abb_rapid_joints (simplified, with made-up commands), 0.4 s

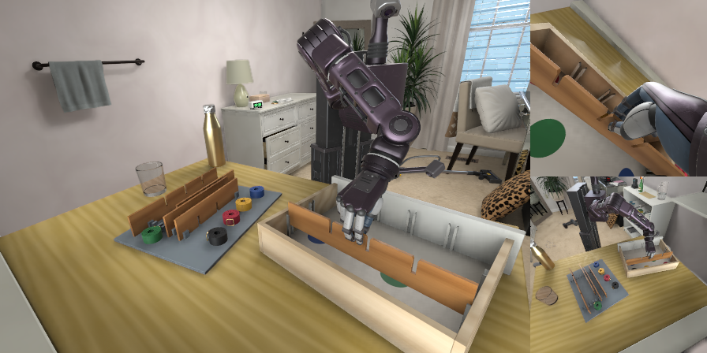R joints -50 137 14 90 -100 60 -66, 511 -440 91, -3 -6 -100, 29 -95 5, 0, tips 12 33 104, 18 45 105, 5 46 105, -9 36 47, -19 36 43. Torso joints 659. Base. Camera 828 -735 391, -86 33 -39, 38 92 -7
MoveAbsJ [-50.4,137.4,13.7,90.4,-100.1,60.1,-65.7], v10, fine, tool0;
g_MoveTo 0.0;
Set_thumb [12.3,33.3,104.2];
Set_index [18.0,45.4,105.3];
Set_middle [4.6,45.9,105.2];
Set_ring [-8.8,36.3,47.2];
Set_little [-18.6,35.5,42.5];
Set_torso [658.6];
Set_base [0.0,0.0,0.0];

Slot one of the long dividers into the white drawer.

MoveAbsJ [-52.2,137.5,13.6,90.2,-101.1,59.1,-64.1], v40, fine, tool0;
g_MoveTo 0.5;
Set_thumb [18.6,64.5,86.5];
Set_index [16.2,27.3,96.3];
Set_middle [4.1,29.9,95.3];
Set_ring [-8.9,35.8,47.5];
Set_little [-18.3,35.5,42.5];
